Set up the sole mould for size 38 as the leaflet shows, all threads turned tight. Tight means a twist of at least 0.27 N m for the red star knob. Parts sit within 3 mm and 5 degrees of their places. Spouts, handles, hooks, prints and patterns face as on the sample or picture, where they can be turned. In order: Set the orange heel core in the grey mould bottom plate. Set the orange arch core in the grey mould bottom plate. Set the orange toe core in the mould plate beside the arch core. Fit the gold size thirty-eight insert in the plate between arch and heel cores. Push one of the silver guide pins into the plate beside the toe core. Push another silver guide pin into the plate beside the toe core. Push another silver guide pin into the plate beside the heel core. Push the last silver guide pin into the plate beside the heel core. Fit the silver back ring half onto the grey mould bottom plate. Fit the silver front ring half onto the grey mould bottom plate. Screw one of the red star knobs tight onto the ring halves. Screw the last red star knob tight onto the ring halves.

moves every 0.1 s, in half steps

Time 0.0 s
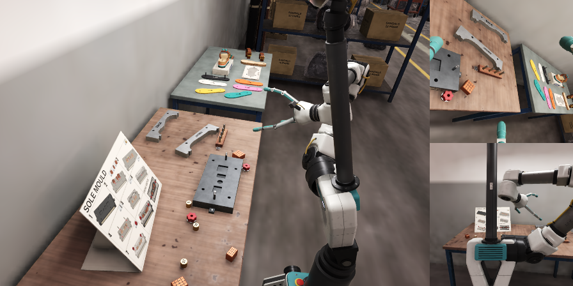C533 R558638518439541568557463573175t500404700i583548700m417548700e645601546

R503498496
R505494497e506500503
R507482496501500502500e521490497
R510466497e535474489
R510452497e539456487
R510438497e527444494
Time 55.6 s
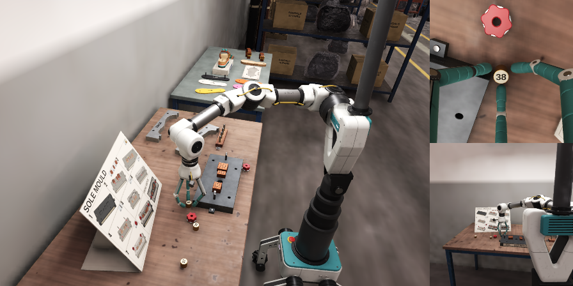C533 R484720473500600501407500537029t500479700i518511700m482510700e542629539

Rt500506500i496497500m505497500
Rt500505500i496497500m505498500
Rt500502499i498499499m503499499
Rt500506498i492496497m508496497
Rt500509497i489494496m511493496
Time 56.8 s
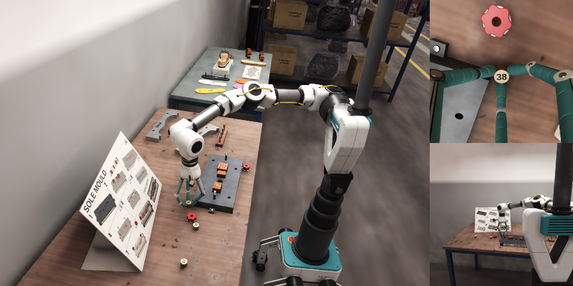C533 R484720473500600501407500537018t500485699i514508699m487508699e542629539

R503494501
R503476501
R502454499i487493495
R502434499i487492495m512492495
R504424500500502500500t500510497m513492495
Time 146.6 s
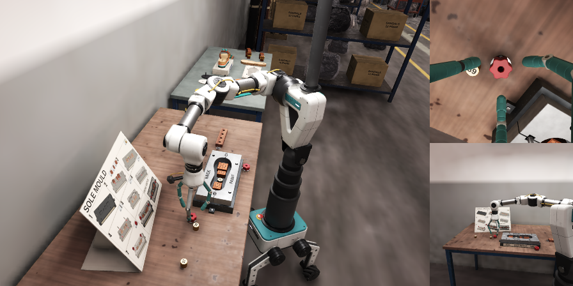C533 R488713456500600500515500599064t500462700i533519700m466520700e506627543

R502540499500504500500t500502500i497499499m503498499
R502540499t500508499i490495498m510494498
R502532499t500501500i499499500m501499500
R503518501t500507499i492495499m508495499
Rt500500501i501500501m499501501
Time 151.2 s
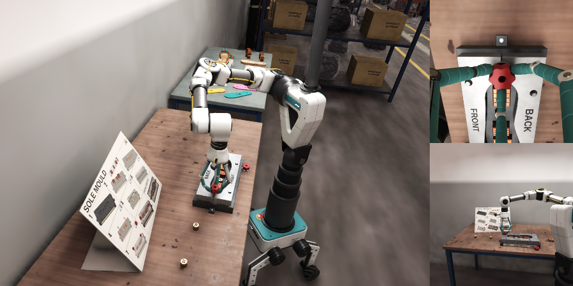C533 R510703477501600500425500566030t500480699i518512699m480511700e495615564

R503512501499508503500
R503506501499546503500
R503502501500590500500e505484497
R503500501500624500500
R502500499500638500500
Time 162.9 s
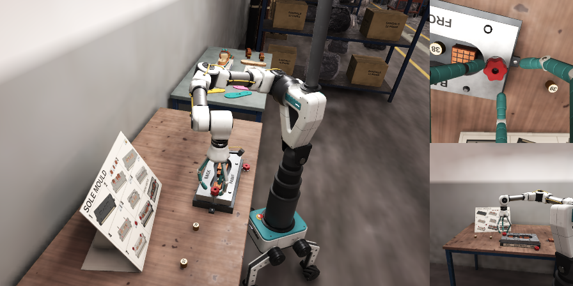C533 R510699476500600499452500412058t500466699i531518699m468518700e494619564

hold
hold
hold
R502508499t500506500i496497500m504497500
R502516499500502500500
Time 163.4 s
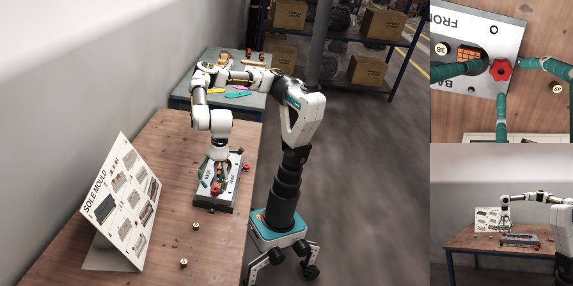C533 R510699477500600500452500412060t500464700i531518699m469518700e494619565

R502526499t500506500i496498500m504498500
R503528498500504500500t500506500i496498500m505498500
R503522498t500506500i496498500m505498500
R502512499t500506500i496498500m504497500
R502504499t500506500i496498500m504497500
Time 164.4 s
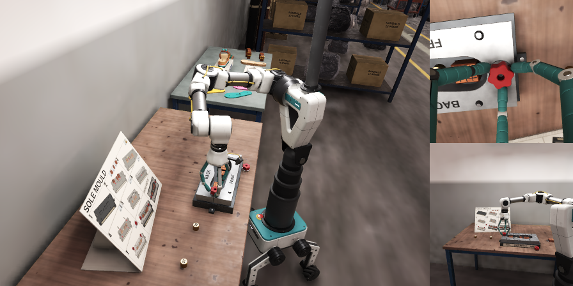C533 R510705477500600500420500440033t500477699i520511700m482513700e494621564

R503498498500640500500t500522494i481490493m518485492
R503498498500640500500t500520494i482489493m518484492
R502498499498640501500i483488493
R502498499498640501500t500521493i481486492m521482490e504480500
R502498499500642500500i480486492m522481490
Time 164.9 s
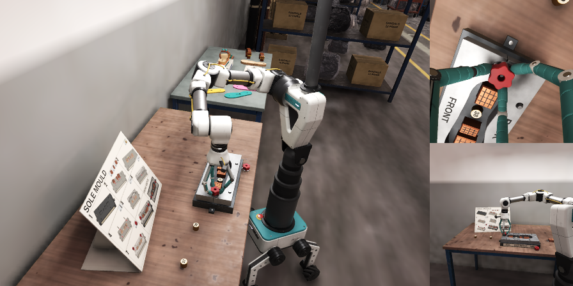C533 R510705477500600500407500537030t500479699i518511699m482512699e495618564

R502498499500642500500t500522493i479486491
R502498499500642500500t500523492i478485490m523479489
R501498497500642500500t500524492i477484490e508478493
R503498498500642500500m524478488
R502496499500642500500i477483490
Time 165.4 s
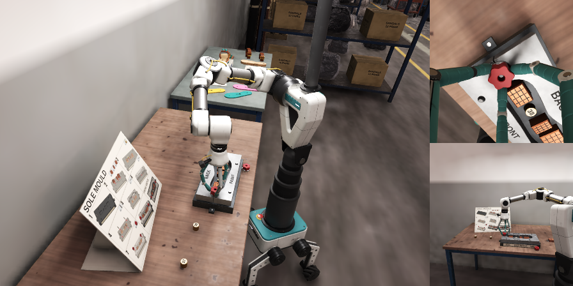C533 R510705477501600500484500599029t500479699i517512699m482512699e496613563

R502496499501640502500t500525492i476482489m526477487
R502498499501640502500
R503498496501640502500e514470492
R502498499500642500500m525476487
R501496497500642500500
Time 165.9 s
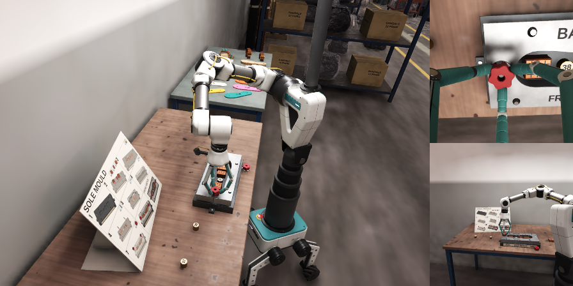C533 R510705477500600500576500565029t500479699i517511699m482512699e499607562

R501498497500642500500
R501496497500642500500
R502496499500642500500
R502496499500640500500e522464490
R502498499500640500500i476482489m524475487
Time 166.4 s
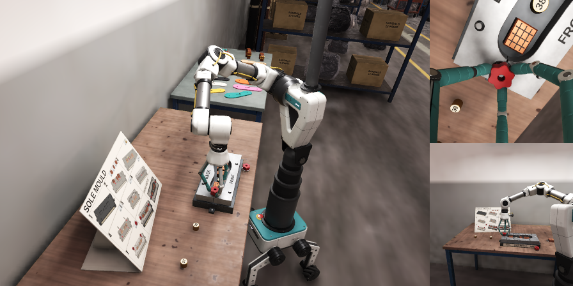C533 R510705477501600500595499468029t500479699i517511699m482512699e502601561

R502496499501640502500
R502496499500634500500
R501496497500596500500
R502496499500552500500
Ri477482490m524475487
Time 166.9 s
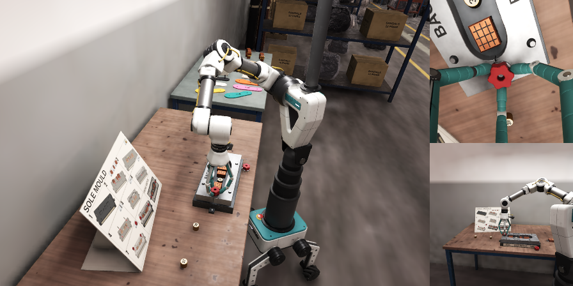C533 R510705477500600500542500409029t500479699i517511699m482511699e507594558

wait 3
Rt500513497i489491496m512487495
Rt500500499i500500501m501500500
Rt500499500i501500500m499500500
Rt500499500i501500500m499500500
R502498499t500499500i501500499m498500500
Rt500498500i502501500m498501500
Rt500494500i506503500m494503500
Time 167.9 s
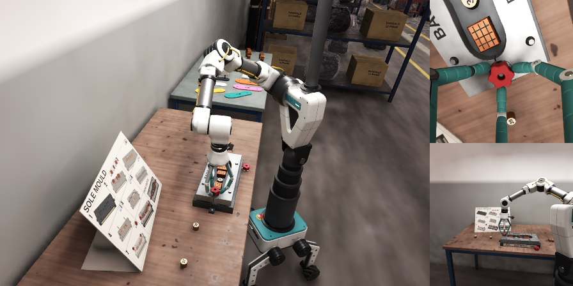C533 R510705477500600500540500408035t500476700i520512699m479512700e507594558

hold
Rt500497500
hold
R502498499500476500500
R502498499500434500500
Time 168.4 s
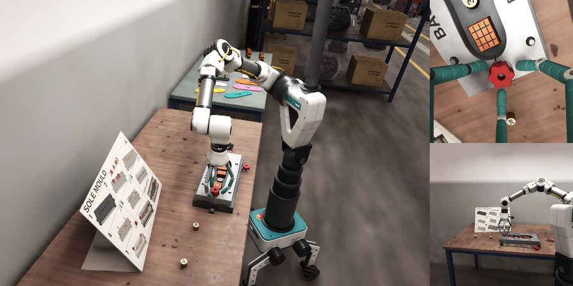C533 R510705477500600500540500408047t500470700i526515700m474515700e507594558

R502498499500394500500
R503500501500370500500
R503500501500362500500
R504500500501362502500
R502498499501362502500
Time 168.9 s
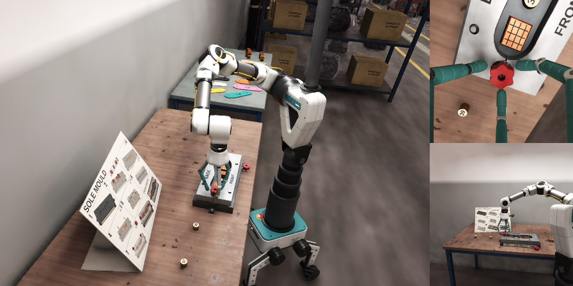C533 R510705477501600500597499475047t500470700i526515700m474515700e502601561

R502498499501362502500
R502498499500360500500e483532507
R502498499500360500500
R503498498500360500500
R503498498500360500500
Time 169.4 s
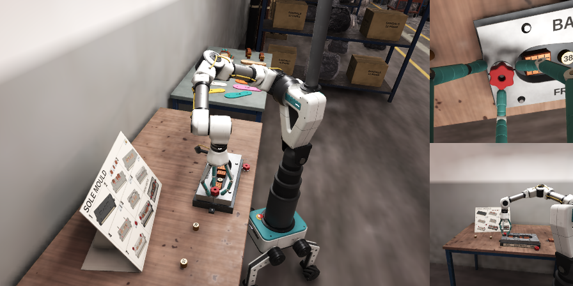C533 R510705477500600500579500561047t500470700i526515700m474515700e498608562

R503500498500362500500
R502498499500362500500
R503500501500362500500e492522502
R503498501500360500500
R502498499500360500500
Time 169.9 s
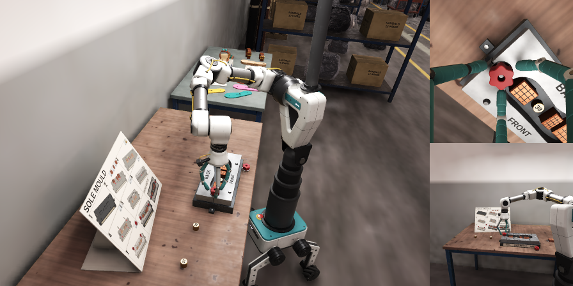C533 R510705477500600500480500598047t500470700i526515700m474515700e496613563

R503498498500360500500
R502498499500360500500
R504498500500360500500
R502498499498360501500
R503500501500362500500
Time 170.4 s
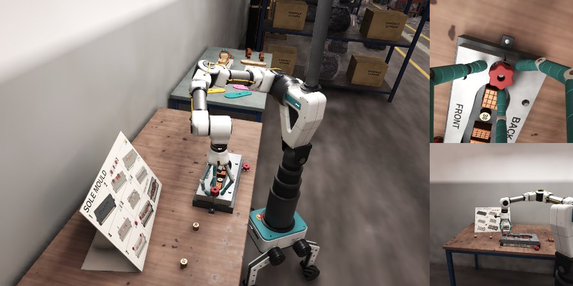C533 R510705477500600500406500534047t500470700i526515700m474515700e495618564

R502500499500362500500e497514502
R503498498501362502500
R503498498501384502500
R503498498500428500500
R502498499500468500500
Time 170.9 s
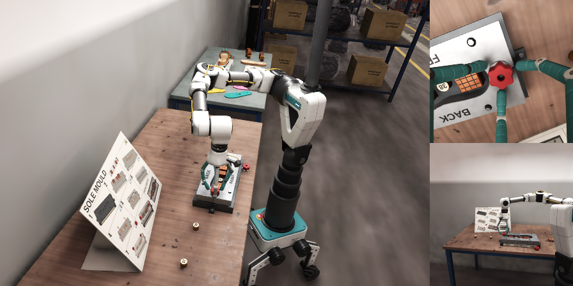C533 R510705477500600500414500449047t500470700i526515700m474515700e494621564

R502498499
hold
hold
R503498498500528500500t500505500i496497500m505497500
R502498499500554500500
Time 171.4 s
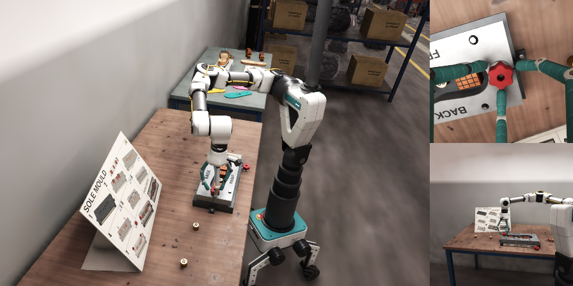C533 R510705477500600500415500448045t500472700i525515700m475515700e494621564

R502496499500574500500t500505500i496497500m505497500
R504496500500574500500t500505500i496498500m505497500
R504496500500552500500t500505500i496498500m505497500
R503498498500536500500t500500499i496498500m501499500
R501498497500554500500t500505498i495497498m506496497
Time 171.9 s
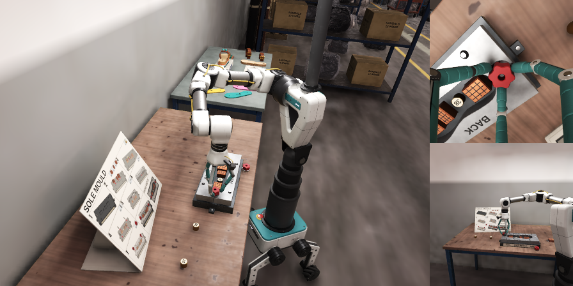C533 R510705477500600500401500489033t500477700i520511700m480512700e494620564

R501498497500590500500t500514495i484491494m517489493
R502498499500620500500t500519494i479489492m523486491e505480497
R502498499500634500500i480491493m521486492
R502496499500640500500t500517495m521485492
R502498499500640500500i479492493
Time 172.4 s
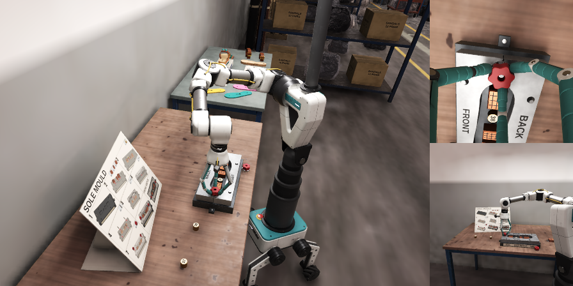C533 R510705477501600500423500564030t500478698i519509699m482512699e495616564

R502498499501640502500m520484492
R504498500501640502500
R504496500500640500500
R503496501498640501500
R503496498498640501500e510472497
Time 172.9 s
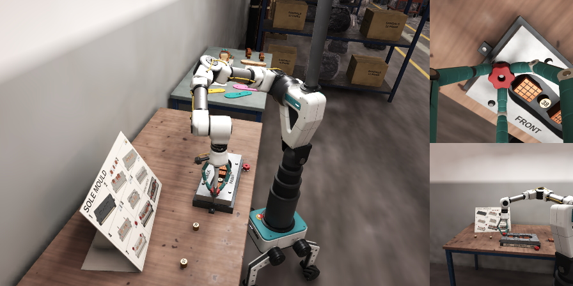C533 R510705477500600500514500599030t500479698i519509699m482512699e497612563

R503496498500640500500t500516496i479492493m520483492
R503496498500638500500
R503498498500638500500
R503498498500640500500t500519495i475491491m523481490e514474492
R503498498500632500500t500521493i472489489m525479488
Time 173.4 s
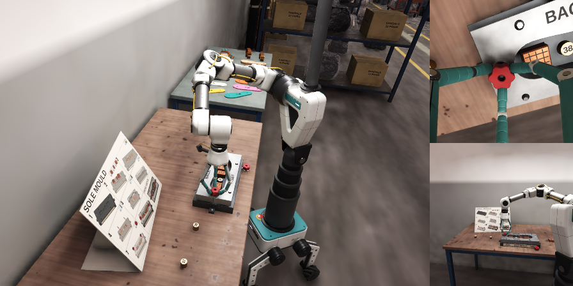C533 R510705477500600500587500549030t500479699i519510699m482512699e499606562

R503496498500594500500t500523492i469488487m528477486
R503496498500550500500i469488488
hold
hold
hold
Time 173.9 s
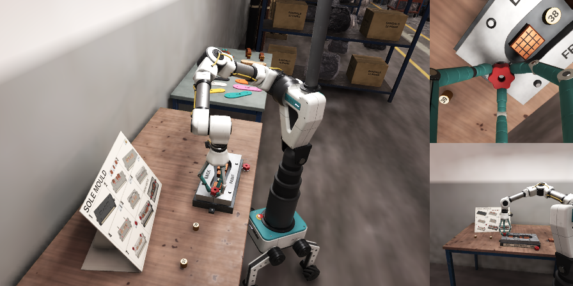C533 R510705477500600500600500499029t500479699i518510699m481512699e501603561

hold
Rt500511497i484494495m515488495
Rt500501500i500500501m500500501
Rt500499500i501500500m499500500
Rt500499500i501501500m499500500
Rt500499499i501501499m498500499
Rt500498499i501501499m498501499
Rt500494500i505504500m495503500
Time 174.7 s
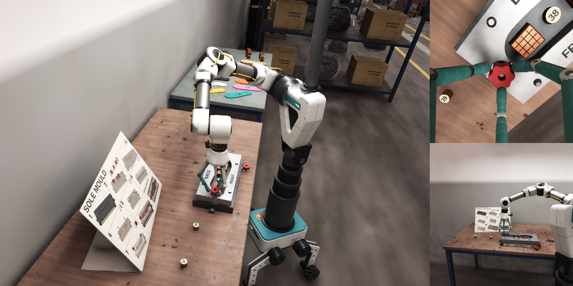C533 R510705477500600500600500500036t500475698i521511699m479513699e501603561

Rt500494501
Rt500497501
hold
R502500499500478500500m499500500
R502500499500438500500
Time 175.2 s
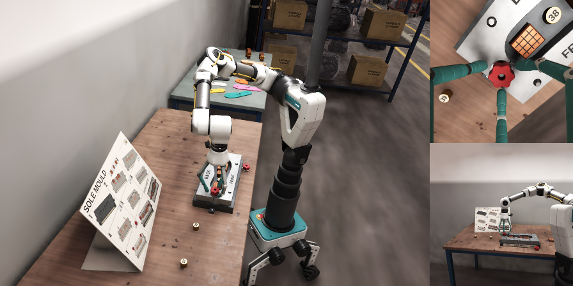C533 R510705477500600500600500502046t500470699i526515699m475515700e501603561

R502498499500400500500
R502498499500380500500
R502498499500372500500e489526504
R502498499501370502500
R503498501501370502500
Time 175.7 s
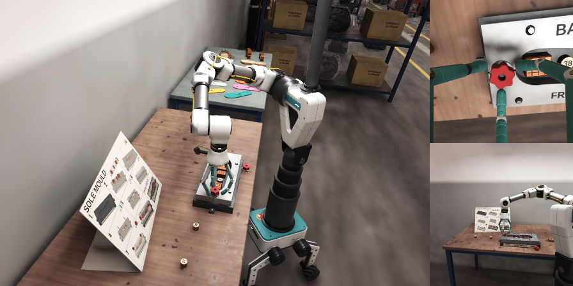C533 R510705477501600500573500568047t500470699i526515699m474515700e498608563

R504498500500370500500
R502498499500370500500
R502500499500368500500
R502498499500370500500
R503498498500370500500e493522504
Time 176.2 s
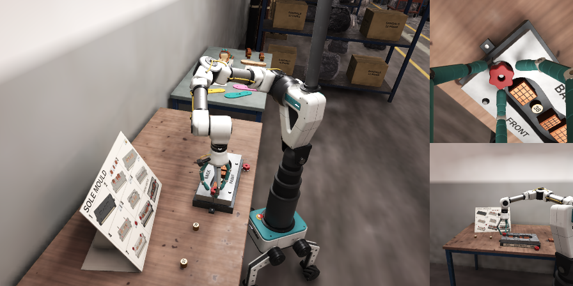C533 R510705477500600500487500599047t500470699i526515699m474515700e496614563

R502498499500370500500
R502498499500370500500
R504500500500368500500
R502498499500368500500
R504500500500392500500
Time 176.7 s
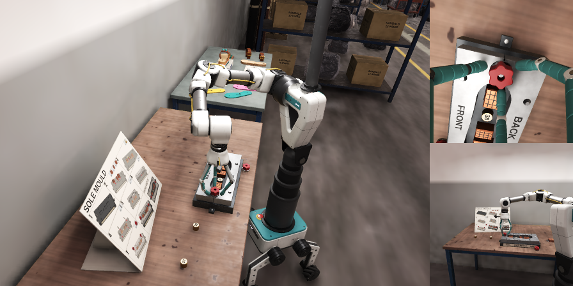C533 R510705477500600500407500538047t500470699i526515699m474515700e495618564

R503498498500434500500
hold
hold
hold
hold
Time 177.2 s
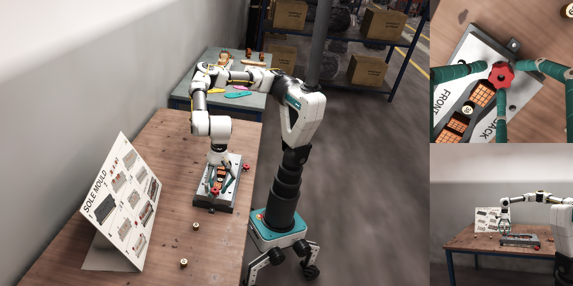C533 R510705477500600500400500510047t500470699i526515699m474515700e494620564

R502498499500488500500t500503500i498499500m503498500
R502498499500478500500t500505500i496498500m505497500
R502498499500472500500t500505500i496498500e500498500
Rt500505500i496498500m505497500
R504500500501522502500t500505500i496498500m505497500
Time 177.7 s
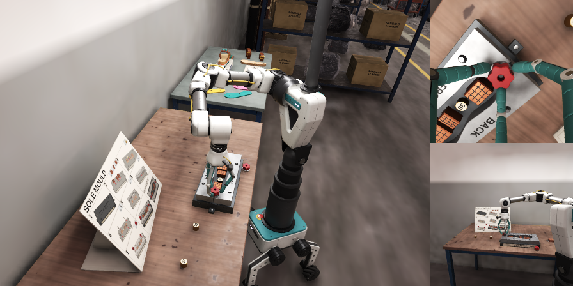C533 R510705477501600500400501497035t500476700i521512699m480512700e494619564

R503498501501572502500t500499500i496498500m501500500
R502498499500608500500i496498500
R502498499500624500500t500506498i493497498m508494497
R502500499500628500500t500516496i483491494m518489494
R504498500500630500500t500521494i477487491m525483490
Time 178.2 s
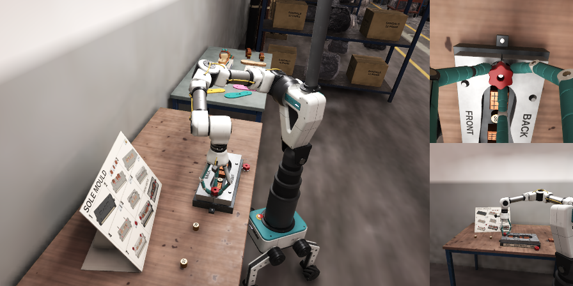C533 R510705477500600500427500569030t500478699i518510699m483513699e495617564

R503498498500630500500t500517495i480489493m521485492e508478493
R503498498498630501500i480489492
R503498498499630503500t500517494i477489491m519482491
R502498499501632502500t500520494i474487490m522479490
R501498497500632500500t500522493i471487488m524477488
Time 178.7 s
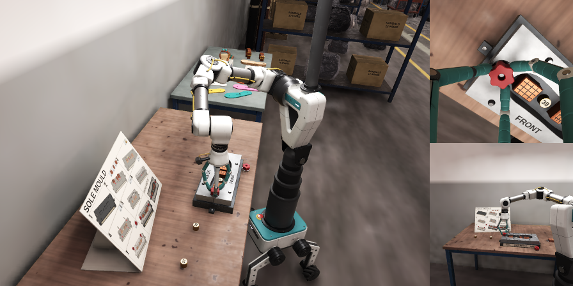C533 R510705477500600500513500599030t500479699i521508699m487516699e497612563

R499498498500632500500t500523492i467488487m523475488
R499498498500632500500i466490487m520473488
R499498498500624500500i467491488m519472488e510478494
R498498501500590500500i465494487m516469488
Ri462498487m512467489
